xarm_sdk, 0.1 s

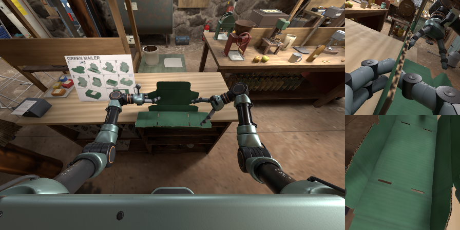R 549 -152 951, -5 78 -63, 94 24 23, 126, tips 0 -76 145, 12 74 147, -12 72 148. L 616 79 995, 13 -98 -11, -94 -16 31, 0, tips 0 -5 139, 12 -15 144, -12 -23 145. Base. Head 0 53. Camera 124 0 1485, 60 0 -80, 0 -100 0
right.set_servo_cartesian([548.8, -152.1, 951.5, 160.1, -48.3, 119.2])
right.set_gripper_position(850)
right.move_thumb(0.0, -75.7, 145.4)
right.move_index(11.5, 73.7, 146.8)
right.move_middle(-11.5, 71.6, 147.7)
left.set_servo_cartesian([615.8, 79.2, 994.5, 109.8, -70.9, -11.1])
left.set_gripper_position(0)
left.move_thumb(0.0, -5.1, 139.2)
left.move_index(11.5, -14.9, 144.1)
left.move_middle(-11.5, -23.1, 145.5)
base.move(0.0, 0.0, 0.0)
head.move(0.0, 53.1)

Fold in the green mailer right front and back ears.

right.set_servo_cartesian([550.2, -168.8, 954.8, 169.2, -52.8, 105.2])
right.move_thumb(0.0, -75.6, 145.4)
right.move_middle(-11.5, 76.8, 145.2)
left.set_servo_cartesian([613.1, 78.6, 979.5, 110.3, -68.8, -11.8])
left.move_thumb(0.0, -22.8, 126.4)
left.move_index(11.5, 2.6, 136.7)
left.move_middle(-11.5, -1.6, 137.8)
base.move(-0.1, 0.0, 0.0)
